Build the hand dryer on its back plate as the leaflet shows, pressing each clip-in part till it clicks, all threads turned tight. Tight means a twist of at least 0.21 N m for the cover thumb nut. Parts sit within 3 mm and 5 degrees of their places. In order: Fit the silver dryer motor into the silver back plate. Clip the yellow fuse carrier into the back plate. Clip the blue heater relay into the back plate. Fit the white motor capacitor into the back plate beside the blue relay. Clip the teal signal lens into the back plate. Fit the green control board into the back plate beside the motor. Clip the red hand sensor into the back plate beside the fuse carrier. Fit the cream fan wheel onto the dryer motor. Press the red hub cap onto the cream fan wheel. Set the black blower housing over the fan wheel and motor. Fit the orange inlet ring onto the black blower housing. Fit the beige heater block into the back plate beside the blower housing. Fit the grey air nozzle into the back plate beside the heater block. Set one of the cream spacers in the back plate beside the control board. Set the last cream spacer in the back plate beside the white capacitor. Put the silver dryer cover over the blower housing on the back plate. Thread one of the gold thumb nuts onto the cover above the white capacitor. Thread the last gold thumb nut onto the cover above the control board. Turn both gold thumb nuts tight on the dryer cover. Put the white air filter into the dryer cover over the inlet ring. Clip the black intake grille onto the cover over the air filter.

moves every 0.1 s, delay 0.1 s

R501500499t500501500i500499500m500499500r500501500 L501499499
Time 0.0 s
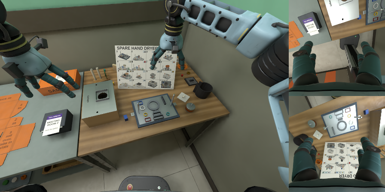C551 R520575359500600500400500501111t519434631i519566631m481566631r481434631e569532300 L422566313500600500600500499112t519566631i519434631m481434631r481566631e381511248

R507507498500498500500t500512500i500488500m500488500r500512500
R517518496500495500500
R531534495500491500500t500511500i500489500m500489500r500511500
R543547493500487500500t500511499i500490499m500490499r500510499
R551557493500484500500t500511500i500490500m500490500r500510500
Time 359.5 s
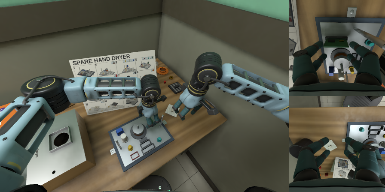C551 R537602314500600500413500451037t519473631i519527631m481527631r481473631e604564281 L498625319497600499550500413061t519538631i519461631m481464631r481537631e425563304

hold
Rt500493500i500507500m500507500r500493500 Lt500510500i500491500m500489500r500511500
hold
Ri500506500 Lt500508500
hold
Ri500501500
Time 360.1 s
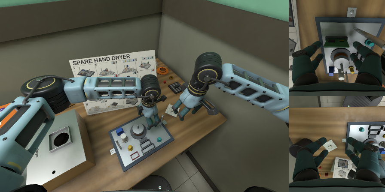C551 R537602314500600500413500451050t519467631i519533631m481533631r481467631e604564281 L498625319497600499550500413078t519547631i519453631m481453631r481547631e425563304

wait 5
L497493499
L494482500
R497502503499495500500 L484472503
R493506512498486499500 L470467507
R489510521497476498500e482499518 L455467510
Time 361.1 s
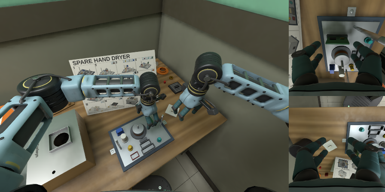C551 R537602315500600500414500449050t519467631i519533631m481533631r481467631e603564282 L496620320498600499550500413078t519548631i519453631m481452631r481548631e421559304

R485514530497467496500e478495523 L442470513500500499500
R484515534497462495500e472494526 L434473515
R485513535497459495500 L431475515500500499500
R486509535497457495500 L432476515
R488506534498457495500 L436478514500500500500
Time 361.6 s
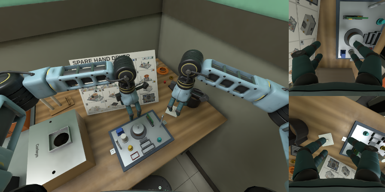C551 R532608327506600495446500416050t519466631i519533631m481533631r481467631e593563291 L473609325499600500550500413078t519548631i519453631m481452631r481548631e401554296

R490501533499457495500 L444480512500500500500
R492497531500457495500 L456485509
R494491530501456494500 L470489506500500500500
R496486529501456494500
R498479527502456495500
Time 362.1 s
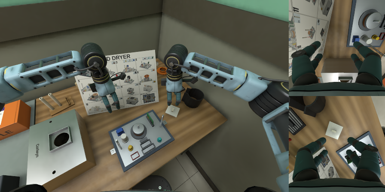C551 R529607340515599500503499400050t519466631i519533631m481533631r481467631e583559297 L455602330500600500550500413078t519548631i519453631m481452631r481548631e390552288

R500472525502457495500
R504464523503457496500 L500499499
R506456521503458496500
R509449518503460497500
R512444514503463497500
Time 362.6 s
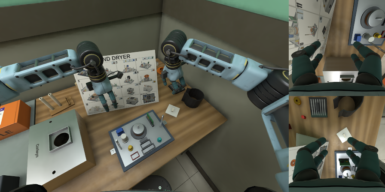C551 R530595351518598513558500419050t519466631i519533631m481533631r481467631e581551299 L453602330500600500550500413078t519548631i519453631m481452631r481548631e390552288

R513446510503468498500
R512453507502475498500e509472493
R509466503501483499500e505475495
R505480501
hold
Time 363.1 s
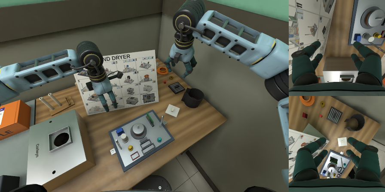C551 R534576355514597521584500446050t519466631i519533631m481533631r481467631e585541297 L453602330500600500550500413078t519548631i519453631m481452631r481548631e390552288

hold
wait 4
R501499499 L501500499
hold
hold
R501500499
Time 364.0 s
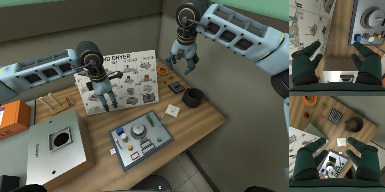C551 R534575355514597522585500447050t519466631i519533631m481533631r481467631e585540296 L454602330500600500550500413078t519548631i519453631m481452631r481548631e390552288

hold
hold
B500499503
B500494511
B501487524
B502480538
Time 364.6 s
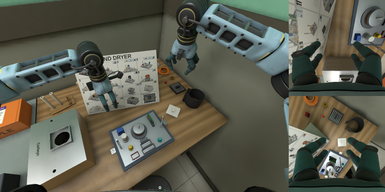C551 R535575355514597522585500447050t519466631i519533631m481533631r481467631e586540296 L454602330500600500550500413078t519548631i519453631m481452631r481548631e391552288

B503474549
L502499499 B503469559
B504465568
B505462575
B506459579
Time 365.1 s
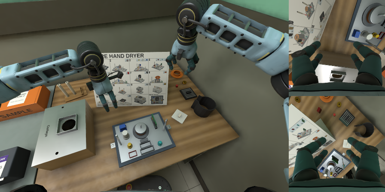C551 R534575355514597522585500447050t519466631i519533631m481533631r481467631e585540297 L454602330500600500550500413078t519548631i519453631m481452631r481548631e390552288

B505458581
B505458581
B505459578
B505462573
B504466567
